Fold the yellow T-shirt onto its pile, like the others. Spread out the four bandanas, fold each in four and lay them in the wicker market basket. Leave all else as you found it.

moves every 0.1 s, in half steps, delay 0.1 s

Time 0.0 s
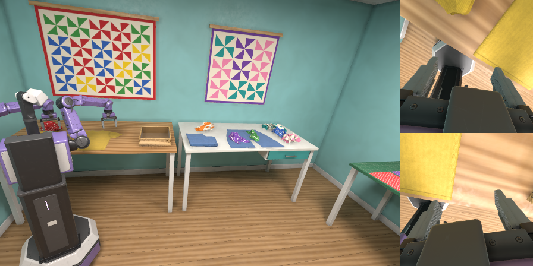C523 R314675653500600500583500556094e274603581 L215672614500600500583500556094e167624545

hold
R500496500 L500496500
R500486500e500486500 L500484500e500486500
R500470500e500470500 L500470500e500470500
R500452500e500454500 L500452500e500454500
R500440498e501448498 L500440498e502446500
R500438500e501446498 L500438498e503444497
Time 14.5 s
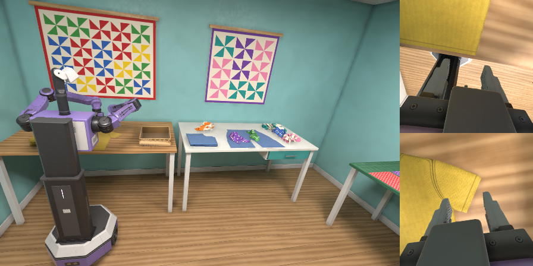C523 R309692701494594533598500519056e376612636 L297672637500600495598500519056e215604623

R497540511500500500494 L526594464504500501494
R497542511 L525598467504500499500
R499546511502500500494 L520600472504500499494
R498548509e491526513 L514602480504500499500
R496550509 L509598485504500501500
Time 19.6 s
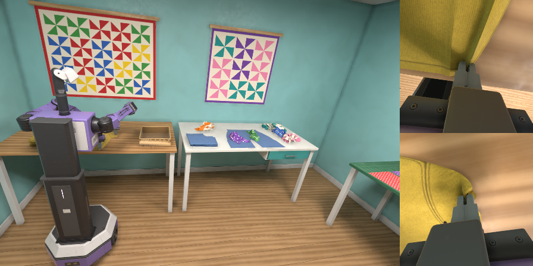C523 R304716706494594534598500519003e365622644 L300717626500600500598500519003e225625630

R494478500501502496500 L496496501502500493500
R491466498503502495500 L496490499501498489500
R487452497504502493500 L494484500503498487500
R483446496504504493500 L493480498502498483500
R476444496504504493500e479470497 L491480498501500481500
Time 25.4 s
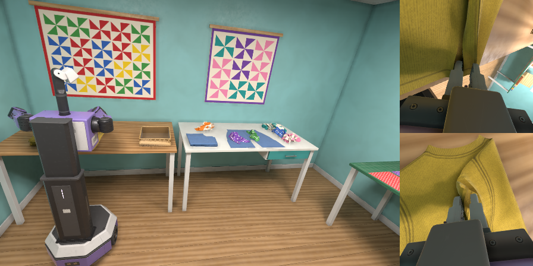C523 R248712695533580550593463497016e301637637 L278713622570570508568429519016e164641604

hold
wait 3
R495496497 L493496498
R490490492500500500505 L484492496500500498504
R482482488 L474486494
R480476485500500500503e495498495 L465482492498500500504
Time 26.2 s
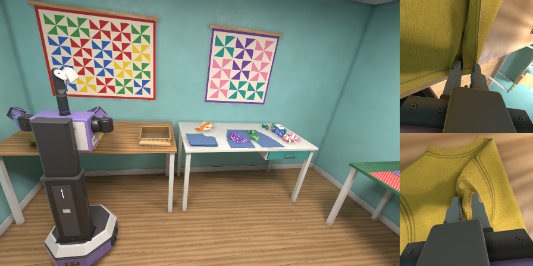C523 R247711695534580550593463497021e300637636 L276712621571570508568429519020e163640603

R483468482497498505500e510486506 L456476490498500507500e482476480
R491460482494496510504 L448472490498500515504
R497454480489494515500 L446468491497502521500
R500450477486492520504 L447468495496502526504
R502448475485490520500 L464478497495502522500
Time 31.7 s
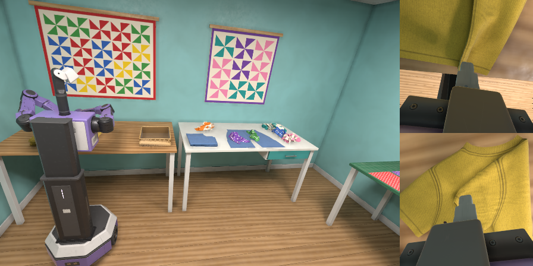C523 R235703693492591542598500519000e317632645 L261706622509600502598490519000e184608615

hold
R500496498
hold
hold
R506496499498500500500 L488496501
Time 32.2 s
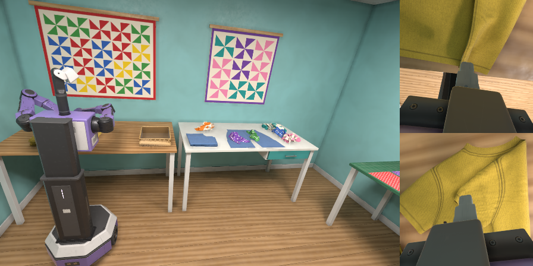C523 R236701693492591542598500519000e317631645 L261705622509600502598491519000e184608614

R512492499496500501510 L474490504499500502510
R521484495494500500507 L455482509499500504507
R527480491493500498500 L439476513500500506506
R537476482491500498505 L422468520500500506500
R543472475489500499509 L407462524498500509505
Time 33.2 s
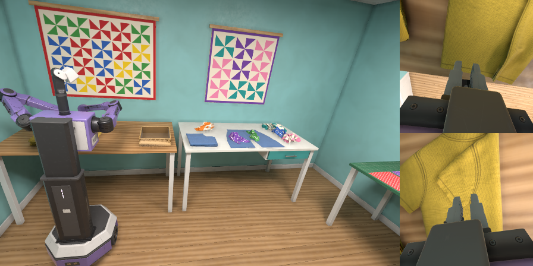C523 R250693684493595530598501519021e332623648 L231693631501600501598499519020e165604593

R549474434484500496503e553474497 L402454545505500505504
R551474425484500496500e552474495 L405454547507500502500
R551476417485500498505e552474493 L406456551507500504504
R551480407484500496500e549470490 L413458557507500504500
R544482398484500496500e538470488 L421462561507500504503
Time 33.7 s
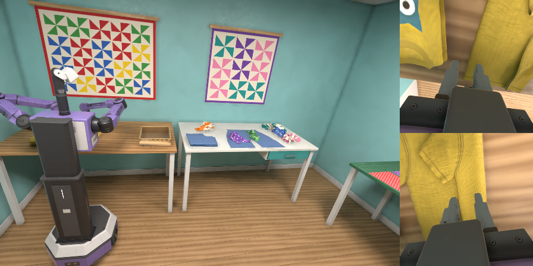C523 R260687668495598521598501519029e343617647 L210683641500600505598499518028e157606578

R532490391483500496500e524476490 L440472565507500504500
R515494387483500496504e506478492 L459482566509500504500
R492500387483500496500e478482495 L475490562509500504500
R471502388484500496500e454484497 L482492558509498502503
R452506392486500495500e433488496 L486494549509500502500
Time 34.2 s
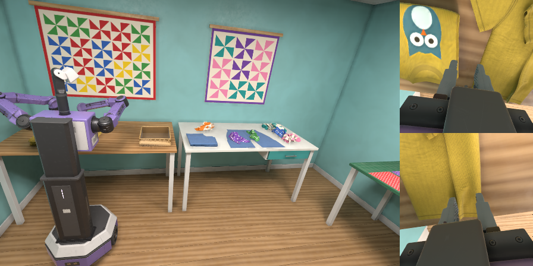C523 R264685644498600509598500519033e348611645 L199678655498599511598500518034e158605578

R443508399487500497500e424492494 L488496542509500502500
R443510413489500499500e426498494 L490498534
R449508430492500500503e434502494 L492498527506500500500
R458508449494500500500e447504495 L497500519
R470506462e462504495 L499500513504500501500
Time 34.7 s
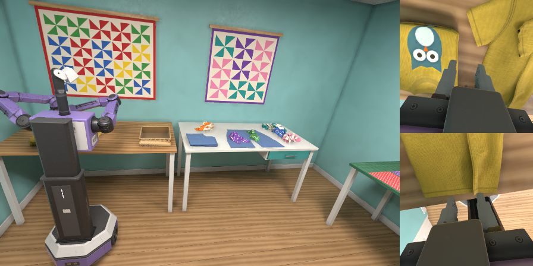C523 R252687624500600501598500519036e330609643 L197678663497599516598500518034e160604583

R480504478
R491502490498500500500
hold
hold
hold
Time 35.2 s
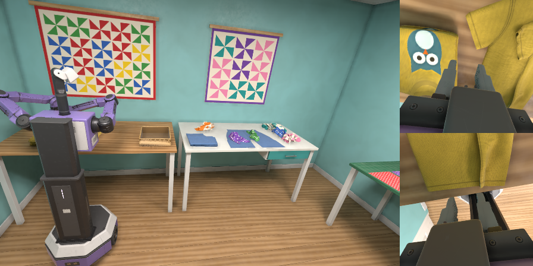C523 R249688621500600500598500519036e327610643 L197678664496598517598500519034e160604583

hold
R504504501 L508506508498496499500
R509508502500502500500 L517514516498492499500
R515516502 L530526529496488499500
R519522503500504500497 L540536537495484497497
R523532502500504500500 L555548546493480498500
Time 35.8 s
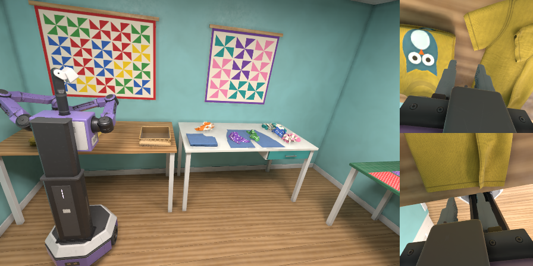C523 R250689621500600500598500518036e328610643 L199680667496599516597500522034e162604587

R523538502500506500500 L567556553491476496500
R525542502500506500500e513520509 L576562555491474496500
R524542504500506502500e517522510 L578564555491472496500
R524540504500506502500e515520509 L583560551493474496500
R521538503502506500497e512516507 L587558548492474494497
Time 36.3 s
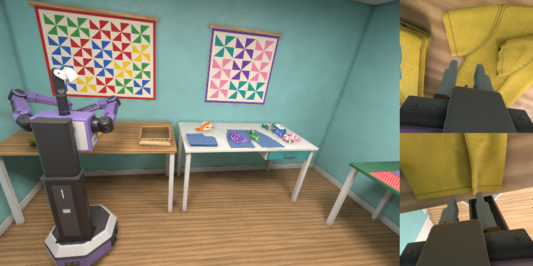C523 R256698622500600500599500514033e332614645 L215693679496600507591501541031e178609610

R521536501502506500500 L588556546492476494500
R518540499500506500500 L585556542494476493500
R513544503500506500500 L568560532495478495500
R509550502500506500500 L544562520497482497500
R504548499e491528506 L521558509498488499500
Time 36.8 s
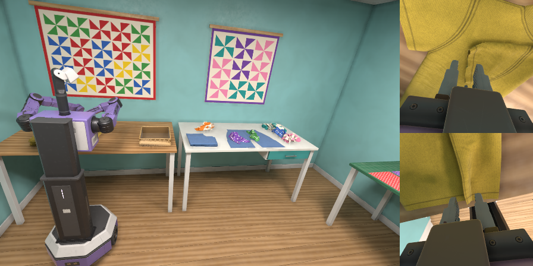C523 R260707622500600500600500509030e333618646 L233706688499600500582500557028e192619623

R501542498e493528506 L505544503
R500526498 L500526500
hold
R500502500
hold
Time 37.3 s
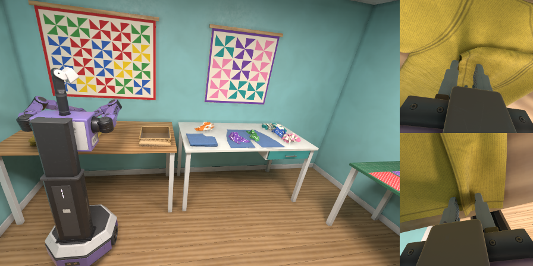C523 R260714622500600500600500508030e332622647 L234714688500600500580500560028e193623625

hold
L500502500
R500502498 L500504502
L500508500
R501504496 L500512500
R501502496 L500512500
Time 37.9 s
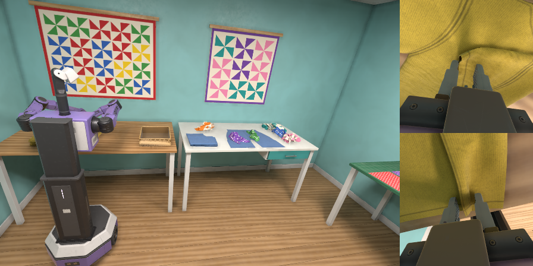C523 R260714622500600500600500508030e331622647 L234714689500600500580500560028e193623625

R501502496 L500512500
R499502496 L500508500
L500506500500500500497
hold
hold
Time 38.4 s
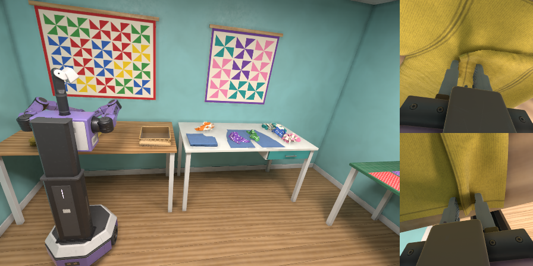C523 R260715621500600500600500508030e331622647 L234717688500600500580500560025e194624625

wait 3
R500500500500500500495 L502502501500500500497
R500500500500500500490 L503502503500500500490
L505502503
R500500500500500500495 L505502503500500500497
L507502504
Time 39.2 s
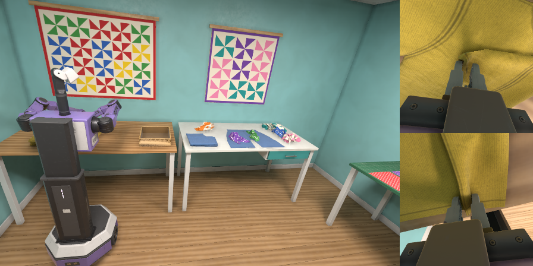C523 R260715621500600500600500508015e331622647 L235717689500600500580500560013e194625625

R500500500500500500492 L507502504500500500493
R500500500500500500492 L508502506500500500493
R500500500500500500495 L510502506
hold
L505502503
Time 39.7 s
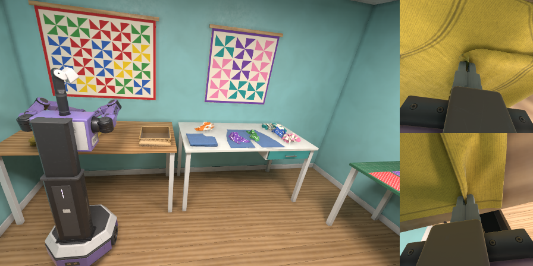C523 R260715621500600500600500508003e331622647 L236717690500600500580500560004e196625626

hold
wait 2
R502498501 L504496499
R504494501 L506490500
R507490502 L511482501
R508486500 L513476501
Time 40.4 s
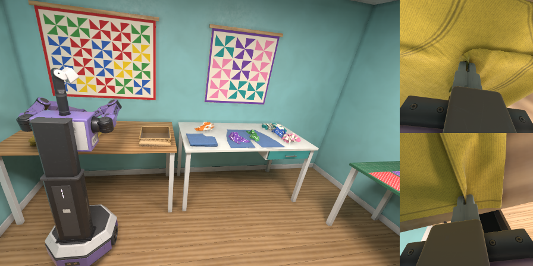C523 R261714621500600500600500508003e331622647 L237716690500600500580500560004e196625626

R508486500 L513470501
R508484500 L512470499
R509488502 L510474499
R506490500 L508480500
hold
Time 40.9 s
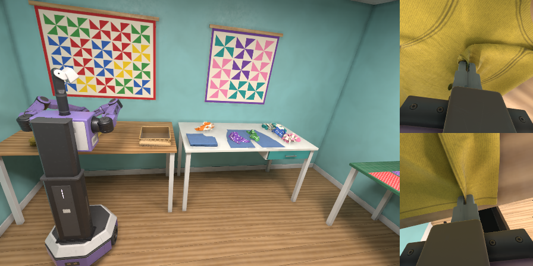C523 R262711622499600500600501508003e334619647 L239710690500600500580500560004e197622626

R502498500
hold
hold
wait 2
R498500500500500500517
R496500499
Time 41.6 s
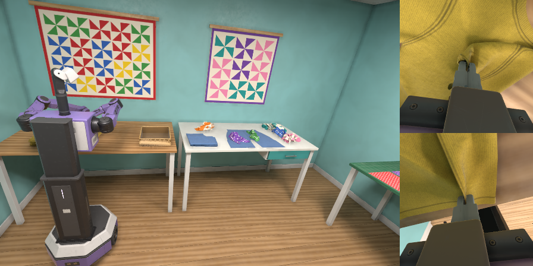C523 R263711622500600500600500508004e334619647 L240709691500600500580500560004e197621626

hold
hold
hold
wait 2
R504500499
R506504499
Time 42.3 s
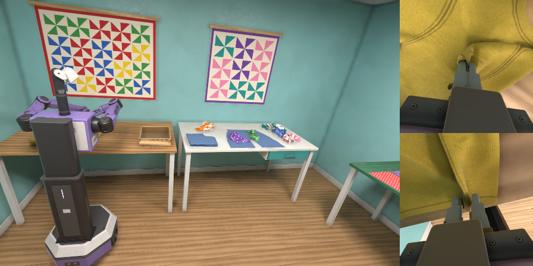C523 R262711622500600500600500508020e333619647 L240709690500600500580500560004e197622626

R508508500e505510503
R506512500500500500494e505514505
R506510500
R506506500
hold
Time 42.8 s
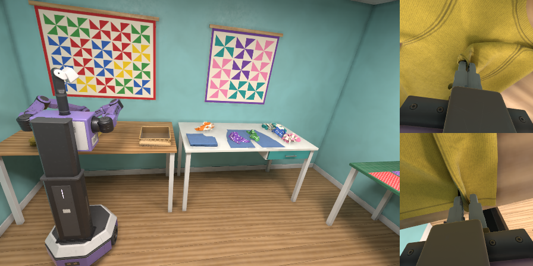C523 R264713622500600500600500508014e335620647 L240709691500600500580500560004e197621626

hold
hold
R500500500500500500486
hold
hold
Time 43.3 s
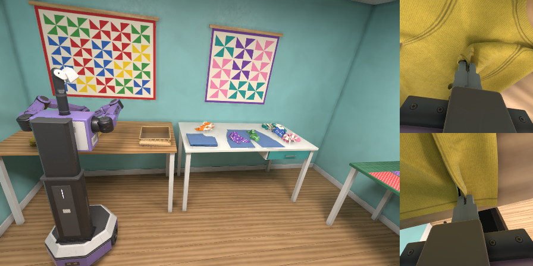C523 R264713622500600500600500508002e335620647 L240709690500600500580500560004e197621626

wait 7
R502498500 L504496499
R504494499 L508492500
R506490500 L515486500
R509488502 L517484502
R511488501 L519482501
R513488501 L517482502
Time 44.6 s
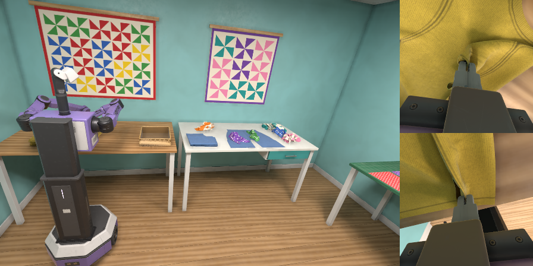C523 R265711622499600500600501508002e337619647 L242707691500600500580500560004e199620626

R510488499 L515484500
R506490500 L513488501
hold
R502498500 L502496501
hold
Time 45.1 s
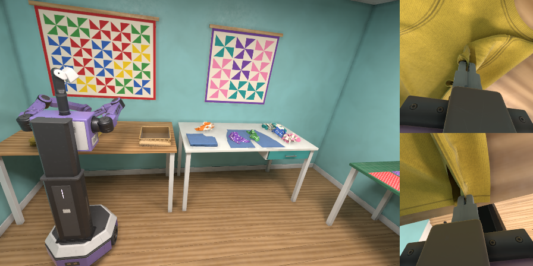C523 R267709622499600500600501508002e338617647 L245704691500600500580500560004e200619626

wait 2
R502496500 L504496499500502500500
R504492501 L510492499500504500500
R508486500 L519484501500506500500
R513482501 L525480502500506500500
R517478502 L534474504500508500500
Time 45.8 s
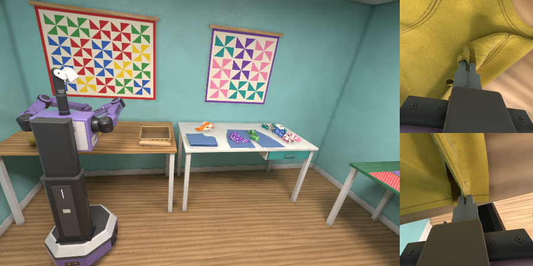C523 R268708622500600500600500508002e339616647 L246703691500600500581500559004e201619626

R519474501500500498500e526490497 L542472502500510500500
R523474500 L546470503500512500500
R525476502 L549474504500514500500
R527480501500500500500 L549478506500514502500
R528484503499500502500 L551482506499512502500
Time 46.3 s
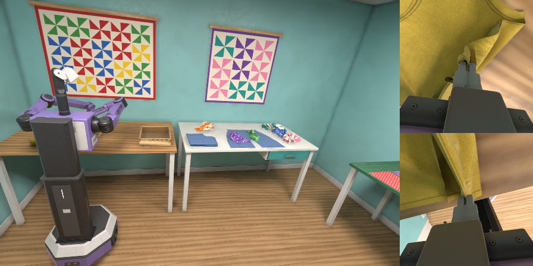C523 R273702622500600500600500508002e346613645 L256696692500600500586500551004e209617628

R528488503500498506500 L553484505497512505500
R530490503498498509500 L553486505496512507500
R532492502499498511500 L551488506496512509500
R532492504499500511500e564512490 L551490506496510509500
R534494504499500511500e567516487 L550492508496510509500
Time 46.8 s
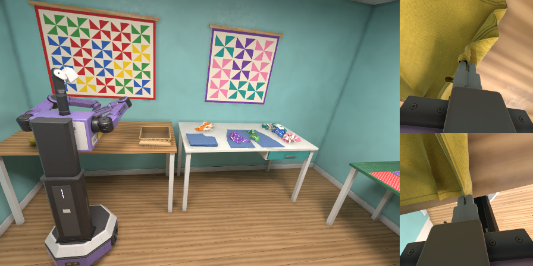C523 R279700623494600499599506509002e359613644 L267693693495600497590506543004e223619629

R534494504498498509500e564516486 L550492508496510509500
R532496502500498508500e558512483 L545494507498510509500
R527496501500498506500e552512485 L541496506498508507500
R521498501499500504500e536510487 L530498505
R515500502499500504500 L521500503499504504500
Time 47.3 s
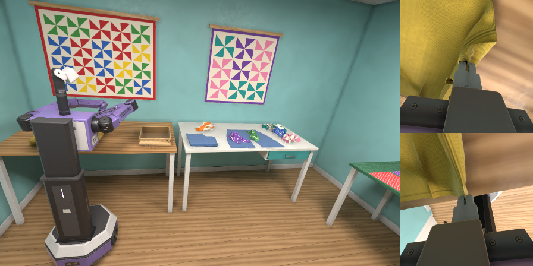C523 R286699624488599499599512510002e369616641 L277692695489599496592512537004e236624628

hold
L504500501
hold
hold
hold
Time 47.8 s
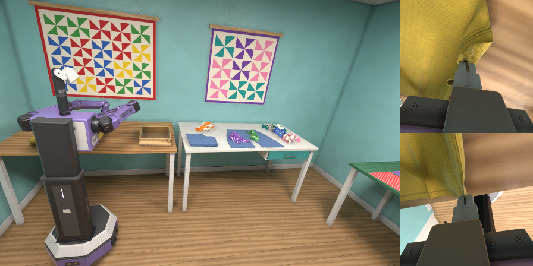C523 R288699624486599498599514510002e373617639 L280692695487599495593514535004e242628627

hold
hold
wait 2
Re507520502
Re516550506
Re520568507
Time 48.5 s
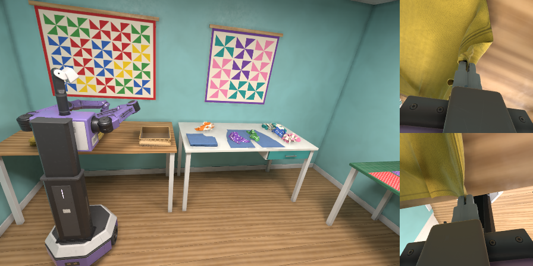C523 R287699624486599498599514510002e373617640 L279692695487599495593514535004e242627627

Re518578506
Re513576503
Re513580501
Re512576497
R498502499501500498500e494554501 L496502499500500498500
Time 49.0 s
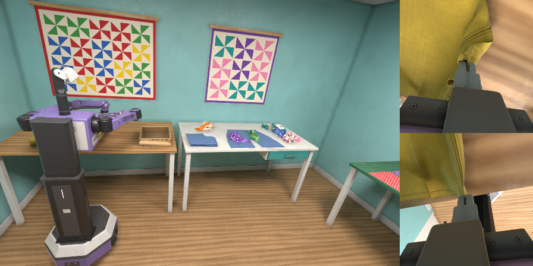C523 R287699624486599498599514510002e377633641 L280692695487599495593514535004e242627627

R496502499502500493500e480524509 L491500498500498494500
R489504499502500485500 L481502497503496489500
R485508498503498481500 L472502497506496484500
R481510497504498474500 L464506495509496479500
R479512497504498468500 L461508493511494477500
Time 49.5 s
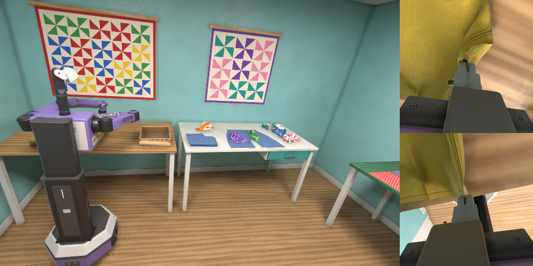C523 R286700624495600500599505511002e371639643 L276692695494600498593507537004e234623629

R477514498504498466500e391468528 L459510492510492475500
R474514496505498464500e388472520 L457512492510492473500e393486492
R472516497504498466500 L453516493512492472500
R472516497504500466500 L453518493512492472500
R472516497504500468500 L453524493512490474500
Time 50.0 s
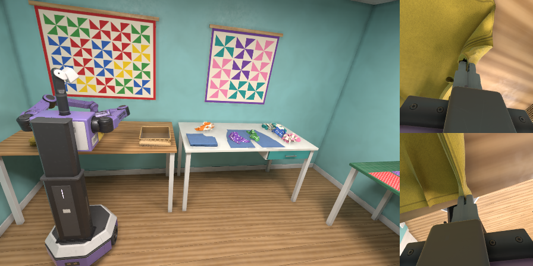C523 R280703623521598503597479512002e348632649 L267695693513599506590485542004e210618628

R472516495505500470500 L455526493512490474500
R472516495505500472500e408492488 L455532493512490474500
R472518495503500472500 L457534494512490474500
R474520496503500470500 L460536496514490476500
R477520498503500470500 L464538495514490476500
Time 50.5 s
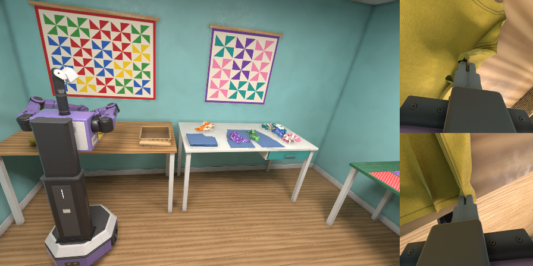C523 R274707622543590505589457511002e326629647 L257701692531593517581464546003e189623623

R481522499504500468500 L466542494516490475500
R485524498504500468500e414510464 L468544496516490475500
R487526499505500470500e425520465 L474542496514492476500
R491524498504500474500e443526471 L481536497512494481500
R494518500503500481500e455526476 L487530499509494485500
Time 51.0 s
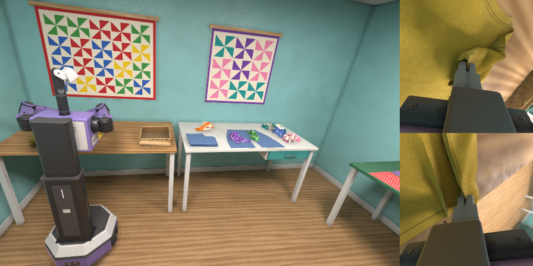C523 R270712622563577508576436509002e308630641 L250711691546583530569445546003e175632616

R496514499502498485500 L491522498508496490500
L494514500
R500504500501500496500
L500500500501500498500
hold
